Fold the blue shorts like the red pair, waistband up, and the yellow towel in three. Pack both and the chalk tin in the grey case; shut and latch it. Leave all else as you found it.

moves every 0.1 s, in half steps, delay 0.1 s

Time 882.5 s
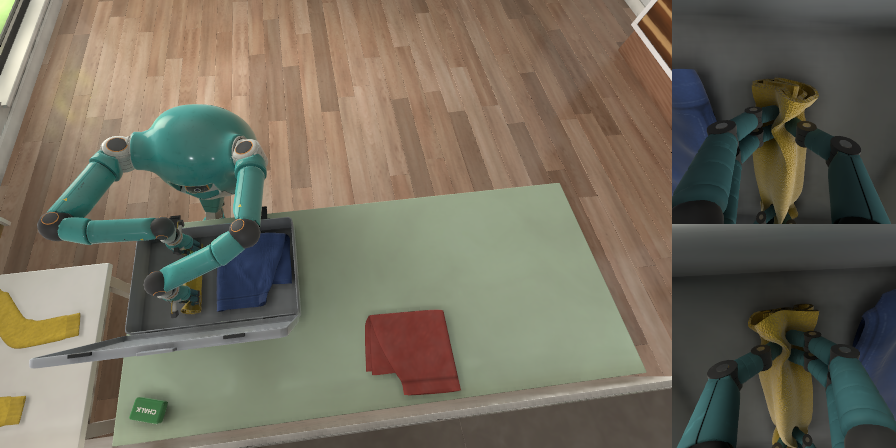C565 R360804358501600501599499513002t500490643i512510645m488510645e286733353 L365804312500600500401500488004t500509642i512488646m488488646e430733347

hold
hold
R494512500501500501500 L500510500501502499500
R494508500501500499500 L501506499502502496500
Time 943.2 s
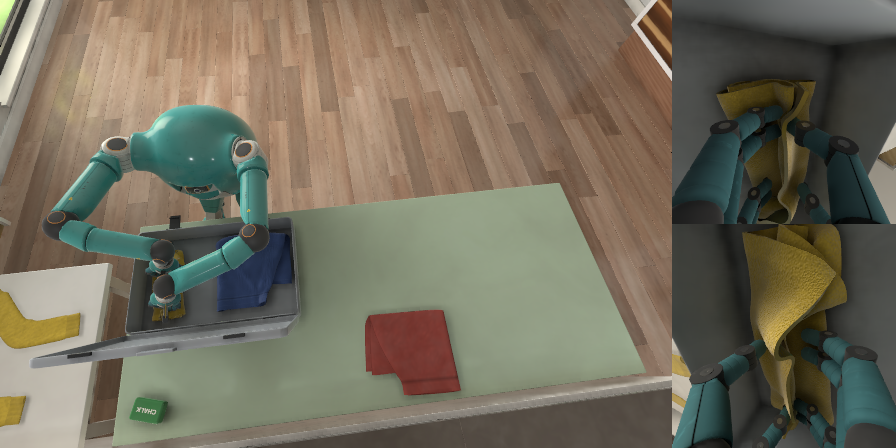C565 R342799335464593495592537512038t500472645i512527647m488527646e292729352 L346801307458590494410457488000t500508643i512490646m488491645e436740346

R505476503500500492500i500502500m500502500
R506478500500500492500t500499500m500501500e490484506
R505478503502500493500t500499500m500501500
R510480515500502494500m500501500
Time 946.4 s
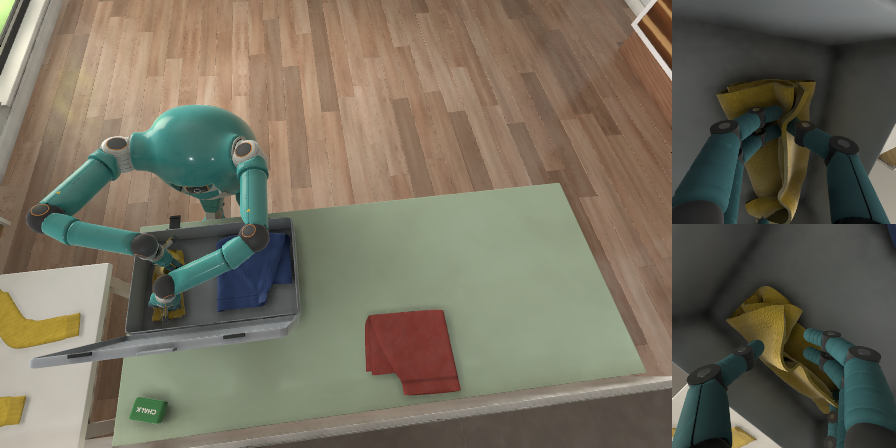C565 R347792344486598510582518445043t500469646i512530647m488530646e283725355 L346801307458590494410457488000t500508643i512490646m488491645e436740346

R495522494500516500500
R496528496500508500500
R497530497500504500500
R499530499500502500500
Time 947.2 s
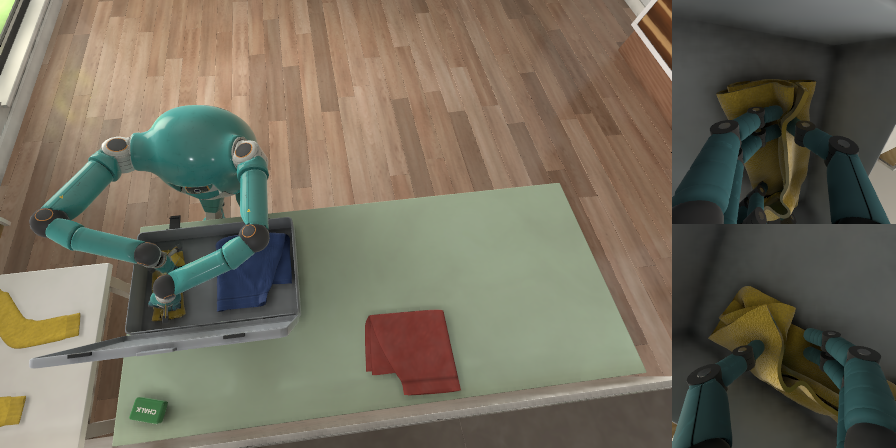C565 R346803342487598512572518433043t500469646i512530647m488530646e283730354 L346801307458590494410457488000t500508643i512490646m488491645e436740346

hold
Rt500499500
hold
Rt500501500i500499500
R499502501t500505499i500496499m500497500
R497502503t500510498i500492499m500493499
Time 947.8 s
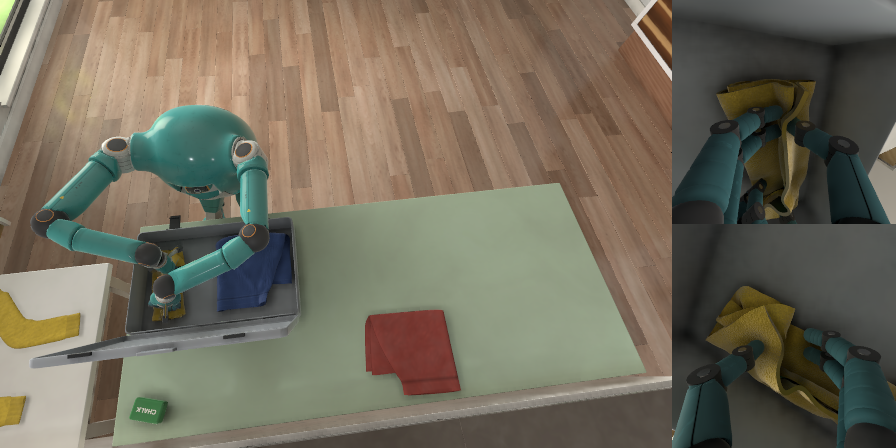C565 R346803342487598512572518433043t500469645i512529647m488530646e283730354 L346801307458590494410457488000t500508643i512490646m488491645e436740346

R496502504500502500500t500517495i500487497m500487497
R497502503t500523492i500482495m500481495
R497502503i500485495
R497502503t500510497i500490498m500490498
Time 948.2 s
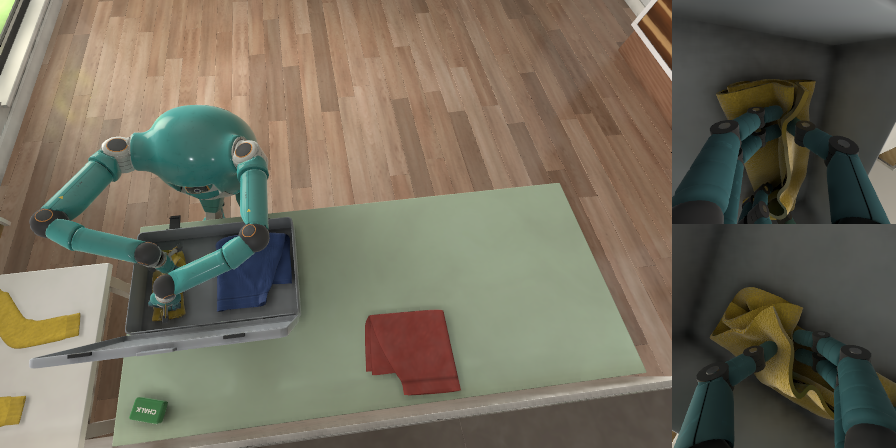C565 R345804343487598512572518433012t500487640i512515643m488517644e282730355 L346801307458590494410457488000t500508643i512490646m488491645e436740346

R497500503t500502501i500497501m500495500
R497500503t500499503i500499502m500498501
R496502504t500498502i500500501
R496502504t500499502
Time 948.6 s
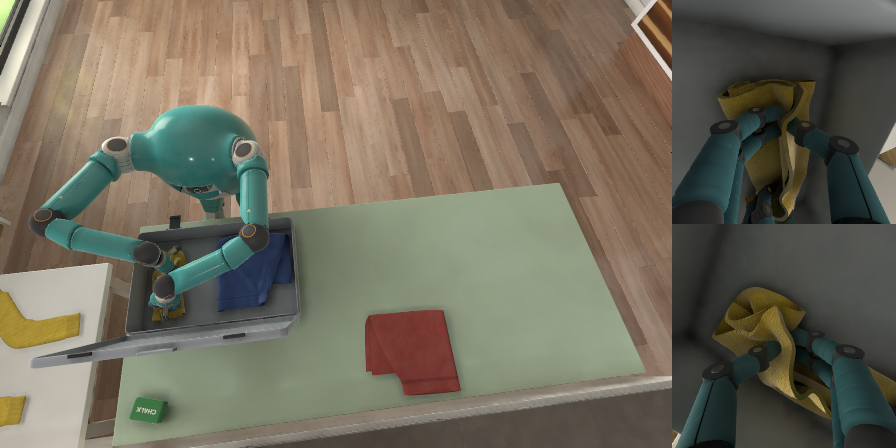C565 R344804344488598512572517433009t500488642i512513645m488515645e281730355 L346801307458590494410457488000t500508643i512490646m488491645e436740346

R496502504t500498501m500498500
Rt500499501
R497502503t500503499i500497499m500495499
R496502504t500507498i500495499m500493498
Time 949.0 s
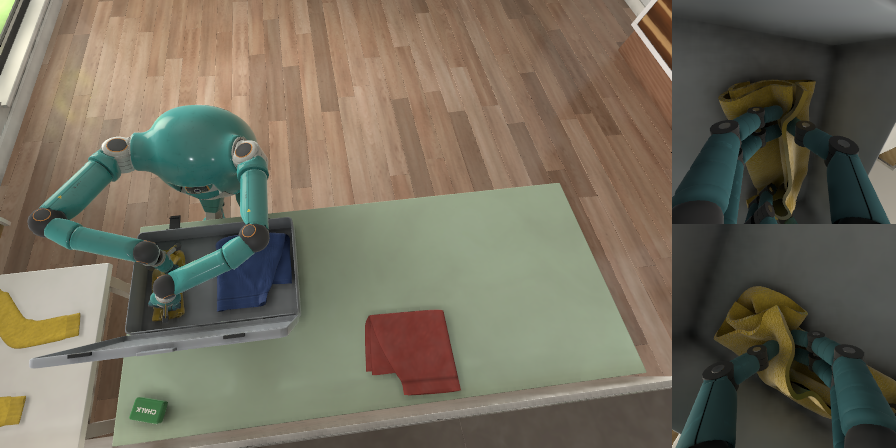C565 R344804344488598512572517433011t500487643i512513645m488516646e280730355 L346801307458590494410457488000t500508643i512490646m488491645e436740346

R496502504t500513495i500490497m500488496
R497502505t500517492i500486495m500484494
Rt500519490i500484493m500482493
R497500503
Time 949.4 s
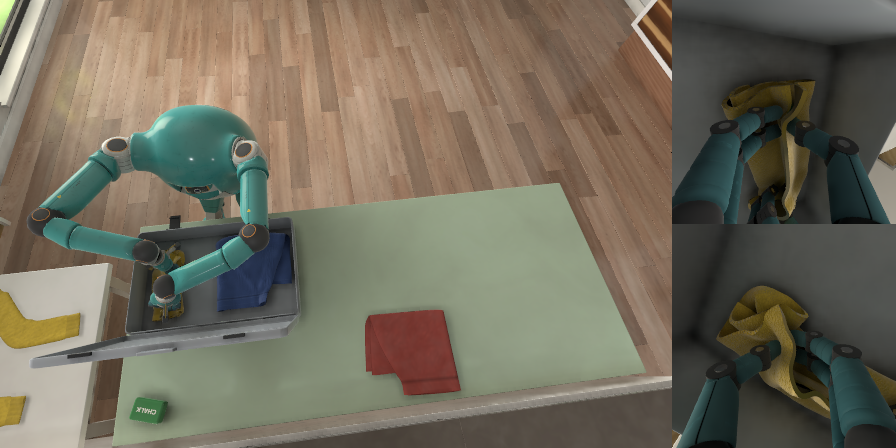C565 R343804345488598512572517433005t500490643i512511645m488513645e280730355 L346801307458590494410457488000t500508643i512490646m488491645e436740346

Rt500519490i500484493m500482493
Rt500520489i500483493m500481492
R500502500
Ri500482492m500481491
Rt500521488
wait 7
R499496501500494500500 L500496500501500499500
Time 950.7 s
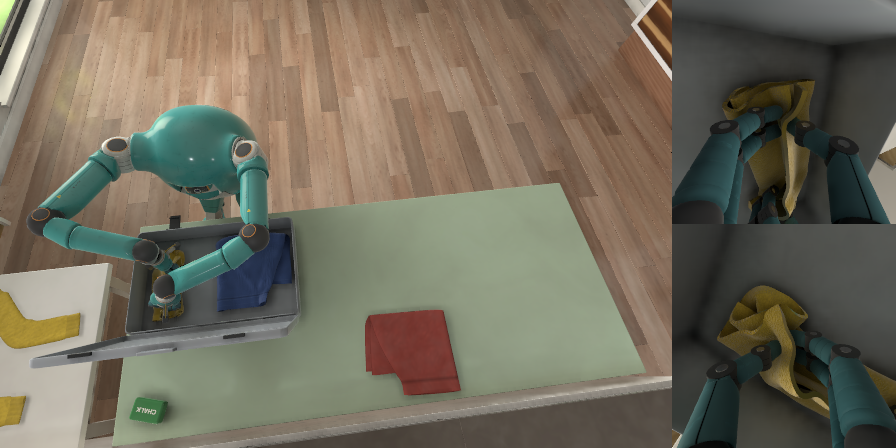C565 R343804345488598512572517433004t500490643i512511645m488513645e279730355 L346801307458590494410457488000t500508643i512490646m488491645e436740346

R500490503499490499500 L501490499502502496500
R500484503499486499500 L503486500502502493500
R500480503499482499500 L501484501500500492500
R501476504499478499500m500481492 L501482501501500489500
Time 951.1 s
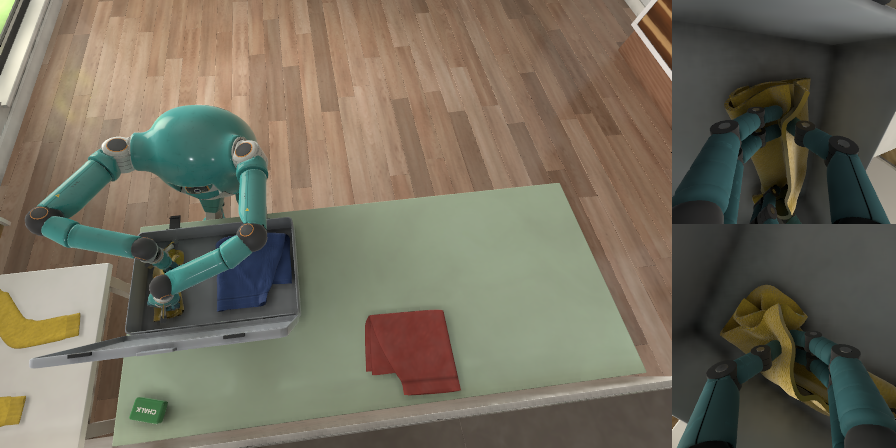C565 R343801346487599510577516439004t500490643i512511645m488513645e279729356 L346798307461592496409461489000t500508643i512490646m488491645e434738346

R500474506497476497500 L503478500501500489500
R500474506497474497500 L500478500501500489500
R498476504499474496500 L500480500502500487500
R498476504499474496500m500481491e490482509 L500480500502500487500
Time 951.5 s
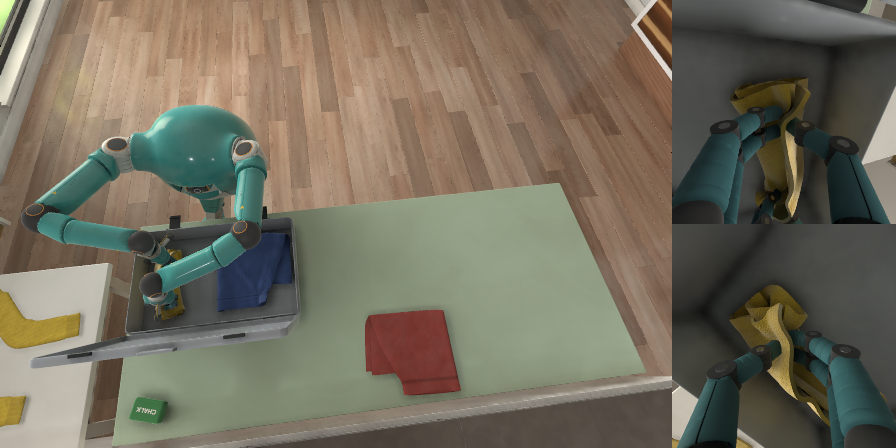C565 R343796347488599506588514454004t500490643i512511645m488512645e278727357 L347794307469595496406469489000t500508643i512490646m488491645e431734346

R497478505499476496500 L497480500501500489500
R498478507499476496500 L497482500501500489500
R497480505499476496500 L499484501502500487500
R497480505499476496500 L497482500502500487500
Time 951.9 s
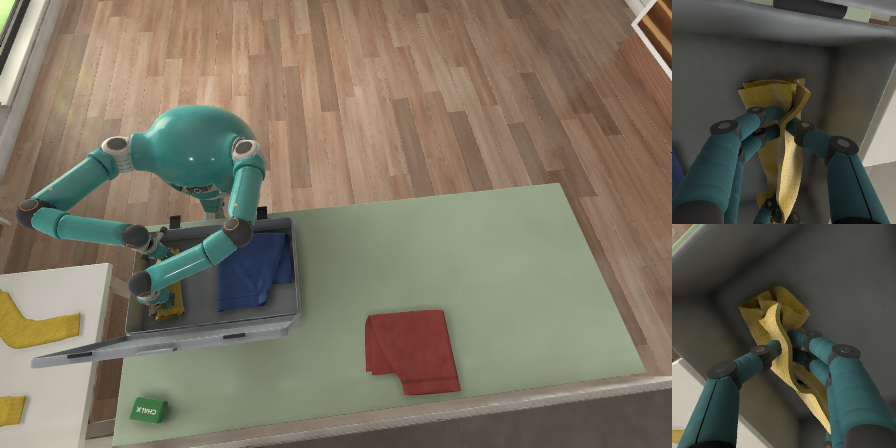C565 R342791348491600503595510470004t500491643i512511645m488512645e275724359 L347790307478598497403478488000t500508643i512490646m488491645e425731347

R495480507499476496500 L497480500501500489500
R495480507499476496500 L497478500501500489500
R495478507500476494500 L497478500501500489500
R493476504500476494500 L494478500502500487500
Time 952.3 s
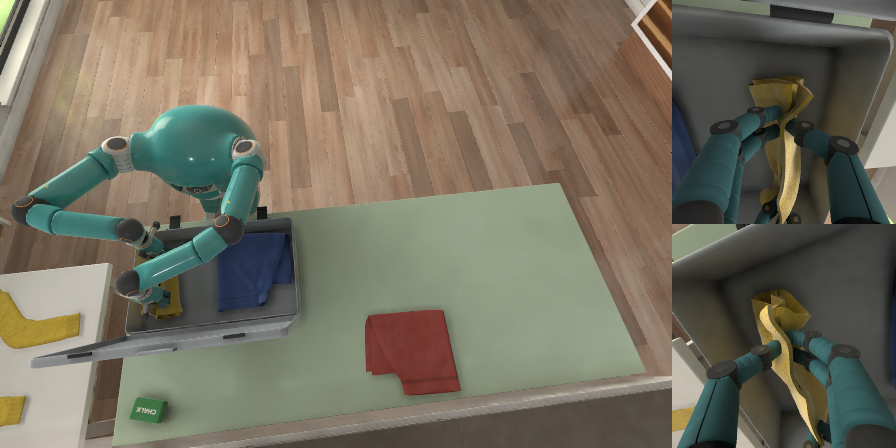C565 R341787349494600501599506488003t500491643i512510645m488512645e272723361 L346786307487599498402487488000t500508643i512490646m488491645e419728347

R493476501500476494500 L493476501502500487500
R494478502500476494500 L493476501502500487500
R493478504500480494500 L493478501501500489500
R494482502500484497500 L493482501502500490500
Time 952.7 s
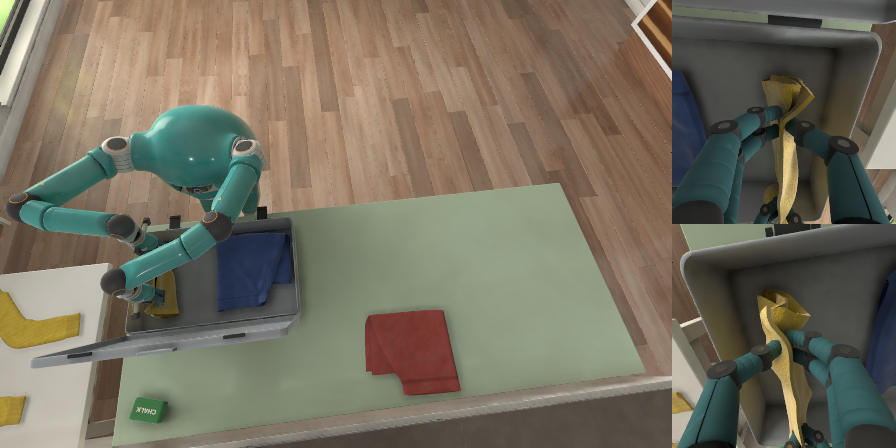C565 R340782350498600500600502506003t500491643i512510645m488512645e268722363 L345781307496600500401496488000t500508643i512490646m488491645e411725349

R496488501500488497500 L494486500502500493500
hold
R500498500 L500498500499500499500
hold
